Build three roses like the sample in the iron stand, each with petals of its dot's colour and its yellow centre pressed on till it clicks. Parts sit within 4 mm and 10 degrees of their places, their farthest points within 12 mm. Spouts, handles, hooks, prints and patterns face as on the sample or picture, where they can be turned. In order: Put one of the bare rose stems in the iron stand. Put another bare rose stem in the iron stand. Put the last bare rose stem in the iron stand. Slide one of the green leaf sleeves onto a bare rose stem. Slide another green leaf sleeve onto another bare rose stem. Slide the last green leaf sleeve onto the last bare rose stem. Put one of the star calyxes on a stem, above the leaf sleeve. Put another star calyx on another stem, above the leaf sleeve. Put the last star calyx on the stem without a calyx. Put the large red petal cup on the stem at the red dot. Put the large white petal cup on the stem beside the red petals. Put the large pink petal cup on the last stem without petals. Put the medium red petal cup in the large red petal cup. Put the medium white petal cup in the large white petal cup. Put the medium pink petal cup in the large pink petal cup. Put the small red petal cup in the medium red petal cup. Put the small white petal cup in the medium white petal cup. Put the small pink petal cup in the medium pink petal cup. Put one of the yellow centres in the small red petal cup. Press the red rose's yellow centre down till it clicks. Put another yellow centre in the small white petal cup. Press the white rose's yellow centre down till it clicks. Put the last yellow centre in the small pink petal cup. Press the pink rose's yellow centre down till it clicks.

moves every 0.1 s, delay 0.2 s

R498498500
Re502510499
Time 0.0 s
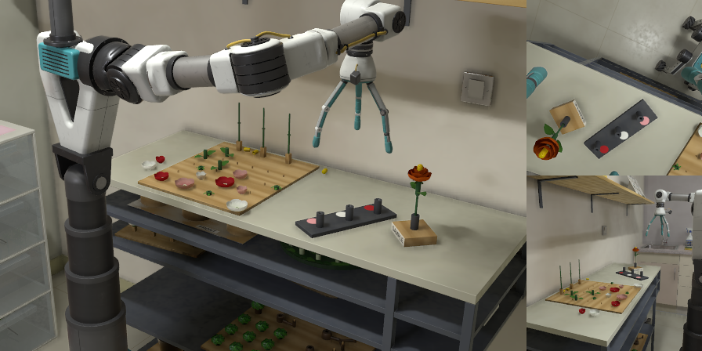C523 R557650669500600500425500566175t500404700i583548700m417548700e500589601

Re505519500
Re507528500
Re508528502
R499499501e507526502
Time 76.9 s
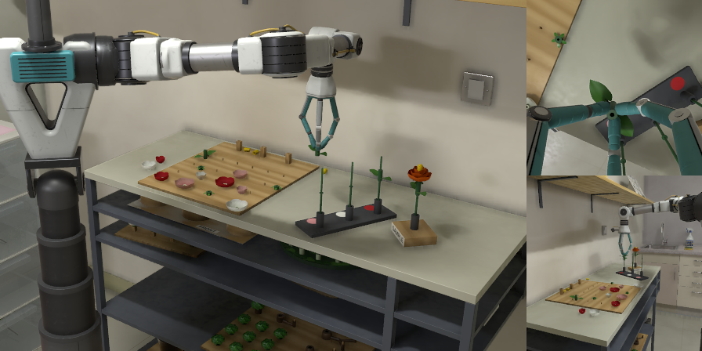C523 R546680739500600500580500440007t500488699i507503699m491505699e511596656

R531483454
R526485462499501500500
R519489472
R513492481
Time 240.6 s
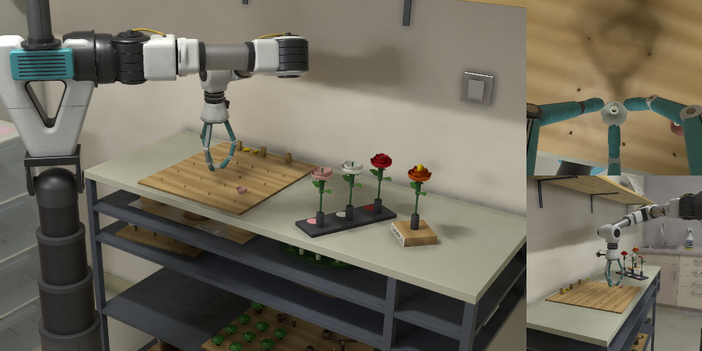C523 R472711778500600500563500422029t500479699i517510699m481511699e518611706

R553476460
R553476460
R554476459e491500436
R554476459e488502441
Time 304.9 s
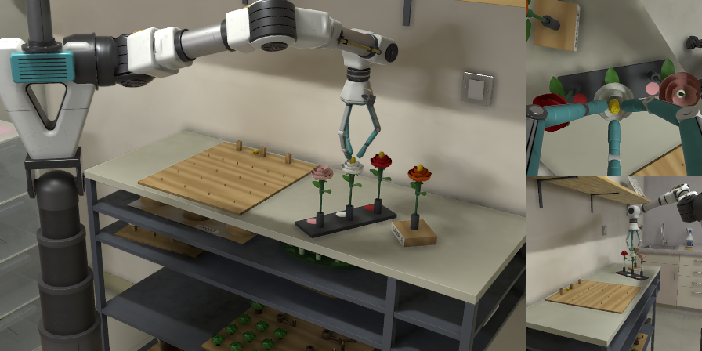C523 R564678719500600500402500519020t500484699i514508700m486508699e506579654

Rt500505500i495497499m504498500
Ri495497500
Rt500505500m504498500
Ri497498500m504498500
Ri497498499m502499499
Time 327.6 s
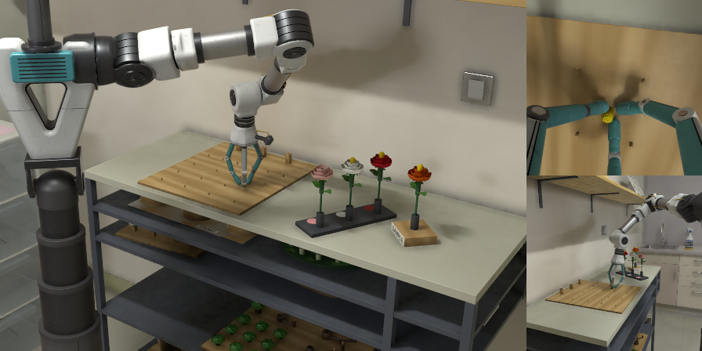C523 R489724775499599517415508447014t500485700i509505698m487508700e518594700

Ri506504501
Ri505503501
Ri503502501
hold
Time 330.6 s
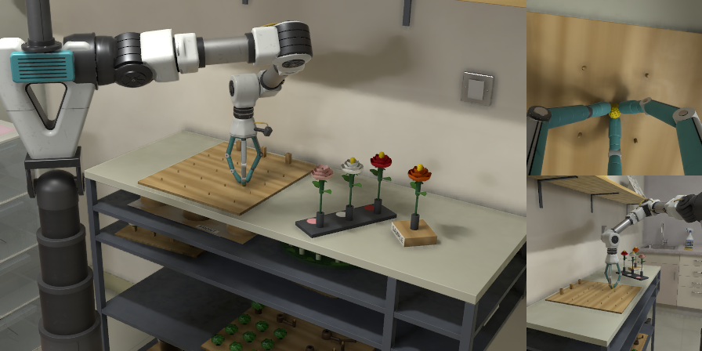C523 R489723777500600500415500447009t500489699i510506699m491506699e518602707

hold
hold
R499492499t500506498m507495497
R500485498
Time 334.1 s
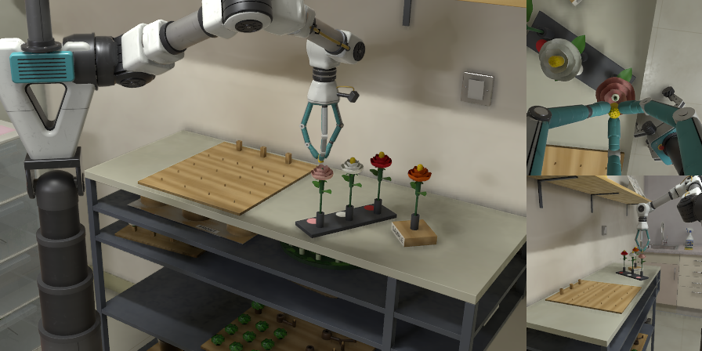C523 R541676710500600500415500447010t500488699i510506699m490505699e493566643

hold
R501502498
R503506496
R503508496
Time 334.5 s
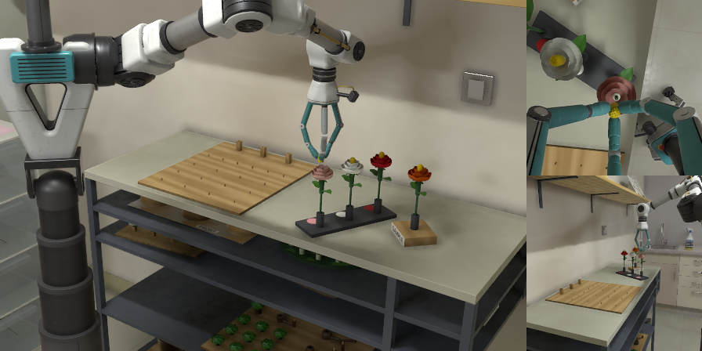C523 R541676710500600500415500447010t500488699i510506699m491506699e493566643

R501507498
R499505500
R498505500
R498505500
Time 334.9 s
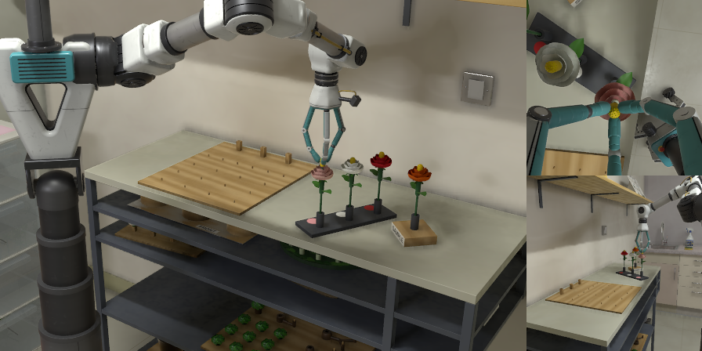C523 R543679708500600500416500447010t500488699i511506699m491506699e493568643

R498504501
R498502501
hold
hold
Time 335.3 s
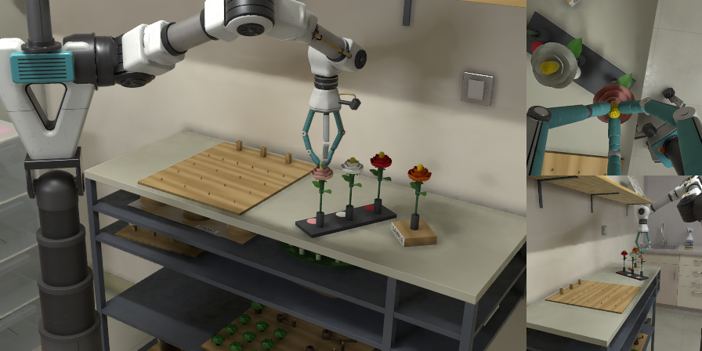C523 R543681708500600500415500447010t500488699i511506699m491506699e494568643

R499499501i493497498m507494498
hold
hold
hold
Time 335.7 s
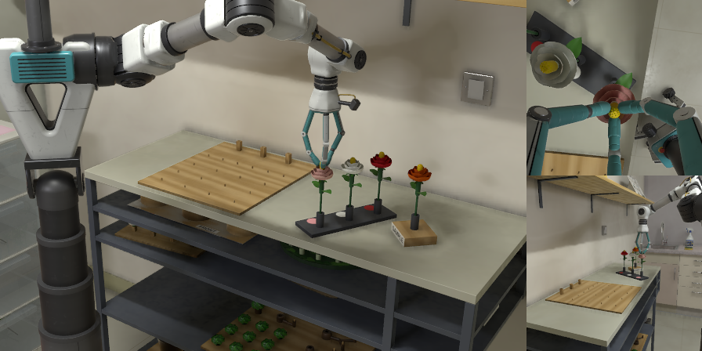C523 R543681708500600500415500447010t500488699i510506699m491505700e494568643

Rt500504499i496498499m504497498
Rt500501500i499500500m501500500
Rt500499500i501500500m499500500
Rt500498500i501501500m499501500
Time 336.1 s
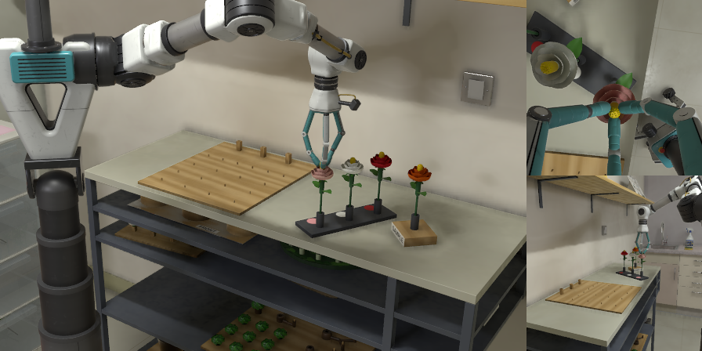C523 R543681708500600500415500447011t500488699i511507699m490506700e494568643

Rt500497500i502501500m498501500
Rt500497500i503501500m497501500
Ri503501500m497501500
Rm497502500
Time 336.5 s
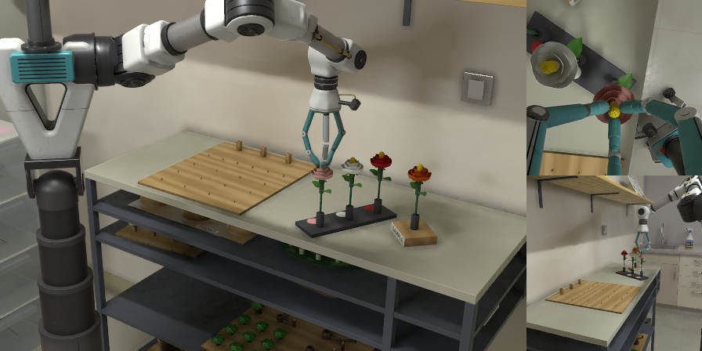C523 R543681708500600500415500447016t500485699i513508699m488507700e494568643

R498496501i499500500
R499492500i499500500m499501499
R499489500m500500499
Ri501500500
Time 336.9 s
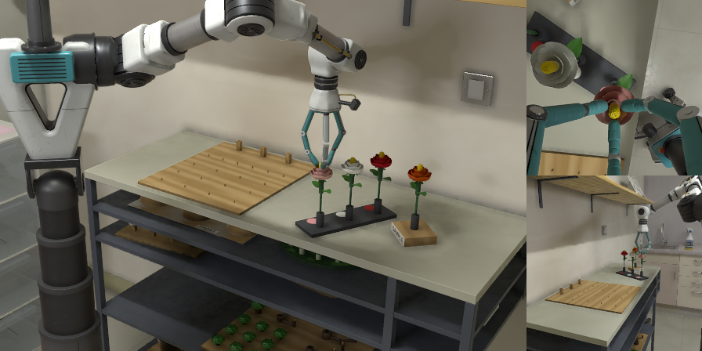C523 R543680708500600500415500447019t500484699i513508699m485508700e494568643

hold
hold
hold
hold
Rt500502500i498499500m502499500
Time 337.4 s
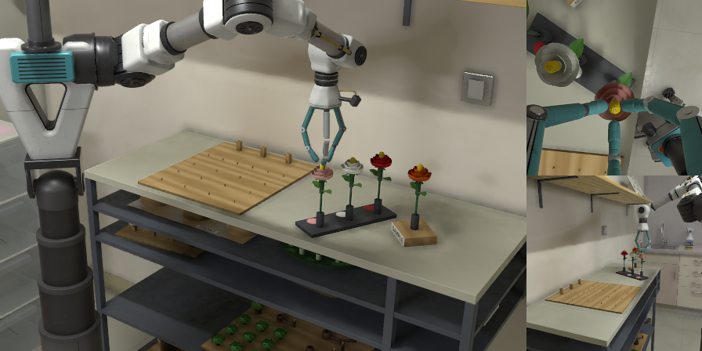C523 R543678708500600500415500447020t500484699i514508699m486508699e493567642

Rt500505500i496498500m504498500
R498499500i496498500m504498500
Rt500505500i496498500m504498500
Ri496498500m504498500
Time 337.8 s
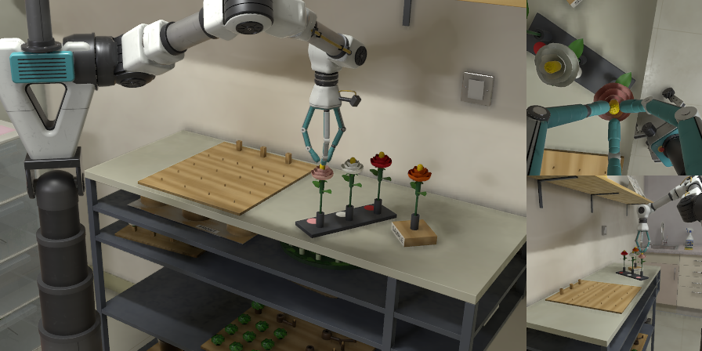C523 R543678708500600500415500447012t500489699i511506699m489507699e493567642

Rt500507498i491495497m509495497
Rt500501500i499499500m501499500
Rm499500501
hold
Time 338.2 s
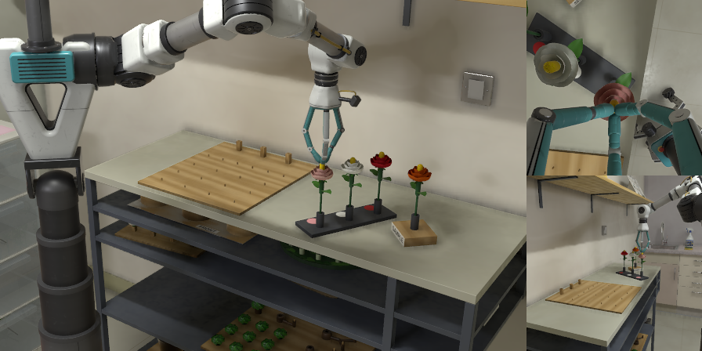C523 R543678708500600500415500447003t500492699i507504699m493504699e493567642

R498500501
R498502501
R499504501
R499505501
R499505501
R499506501t500499500
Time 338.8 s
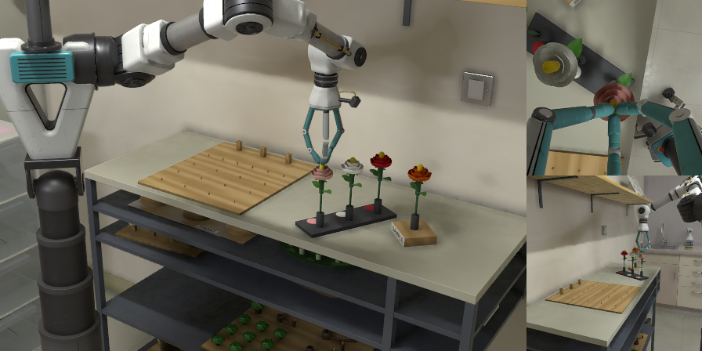C523 R543679708500600500415500447003t500492699i507504699m493504700e493568642

R499507501
R499508501t500499501
R499508501
Rt500504498i494497498m506497498
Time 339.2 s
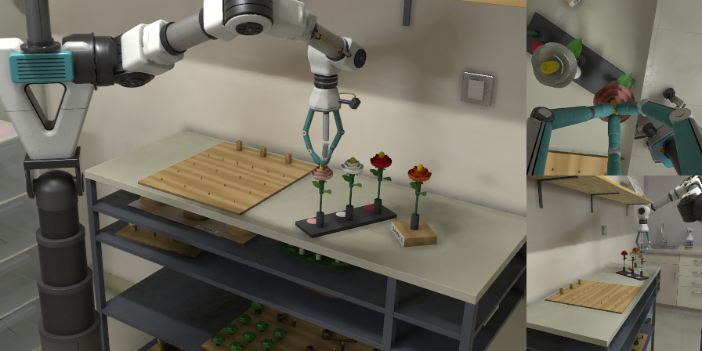C523 R542680708500600500415500447004t500492699i508504699m493504699e494568643

Rt500507497i492496497m508495497
hold
Rt500506499
hold
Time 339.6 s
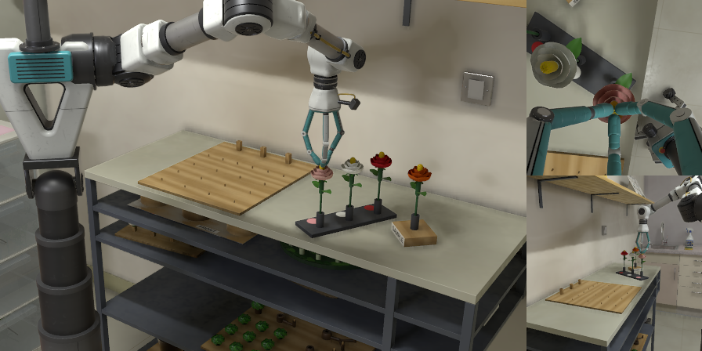C523 R542680708500600500415500447003t500492699i507504698m493504698e494568643

R499504501t500503499i496498499m504497499
R499501501t500500499i499500500m501500500
R499497501t500499500i501500500m499500500
R499493501t500498500i502501500m498501500e501503498
R498491501t500498500i502501500e500503498
R498489501t500499500e500502498
R497491500t500498501i502501501m498501501e501500501
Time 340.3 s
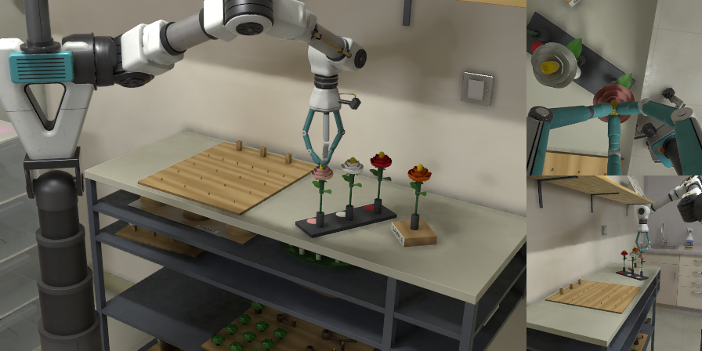C523 R543680708500600500416500447006t500490698i509505698m492505698e493568642

R498493501t500498501i502501501
Rt500498501m498501501
Ri501501500
Rt500499500m499501500
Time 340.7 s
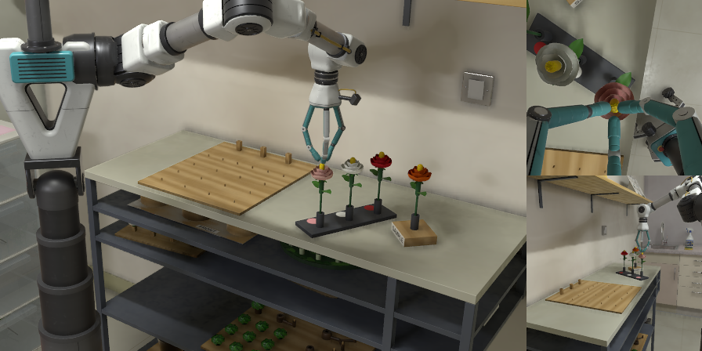C523 R542677708500600500416500447011t500488699i511506699m490506699e493568642

hold
Rt500498500i502501500m498501500
R497493501t500493500i506504500m493504500
R496486502t500488500i511506500m489506500e501505498
R491482505t500484500i514508500m486508500e503530483
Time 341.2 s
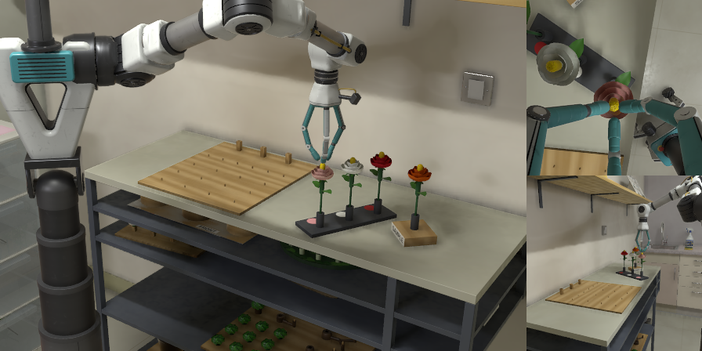C523 R543677708500600500415500447016t500485700i513507699m488507700e493567642

R487482507t500484500i515509500m485508500e507548477
R484484508t500489500m490506500e508551479
R482484509500500500500e507537488
R477485512e507527496
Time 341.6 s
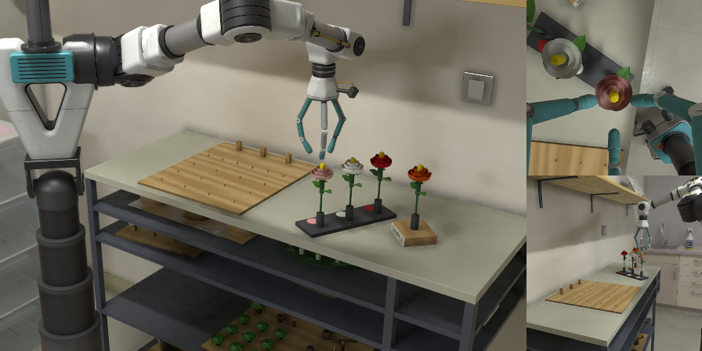C523 R540672710500600500416500446056t500465700i530517699m470517700e493578635

R477487513e506517499
R481491510
R488494507
hold
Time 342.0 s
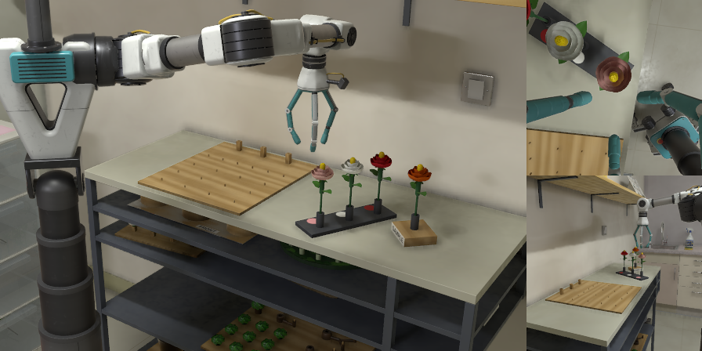C523 R533667713500600500416500446062t500462700i533519699m468519700e493584632

hold
hold
hold
hold
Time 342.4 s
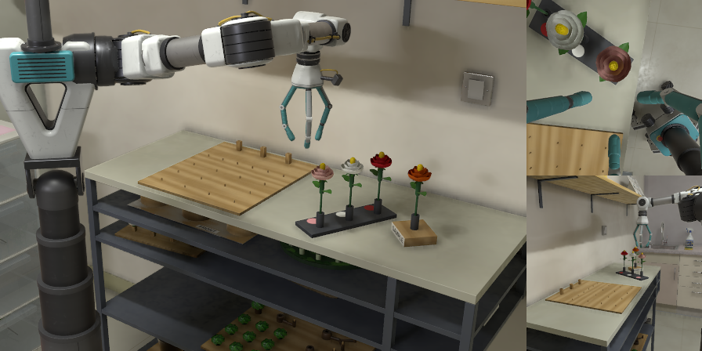C523 R531667714500600500416500446062t500462700i533519699m468519700e493584633

hold
hold
hold
hold
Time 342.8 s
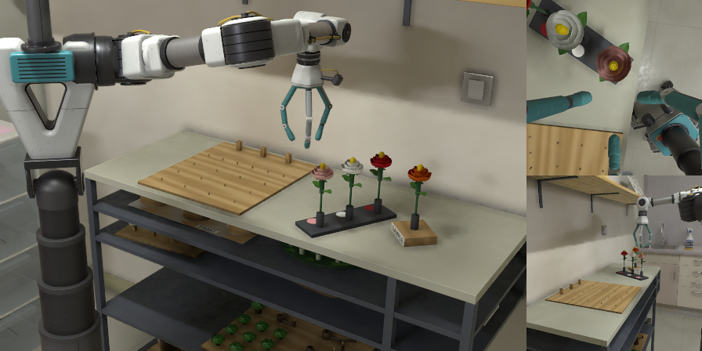C523 R531667714500600500416500446062t500462700i533519699m468519700e493584633

hold
hold
hold
hold
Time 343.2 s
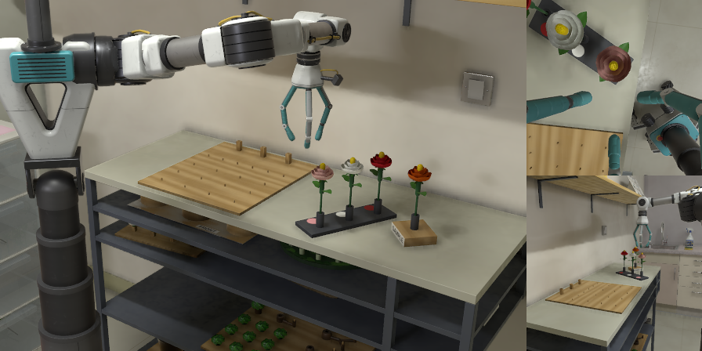C523 R531667714500600500416500446062t500462700i533519699m468519700e493584633

done
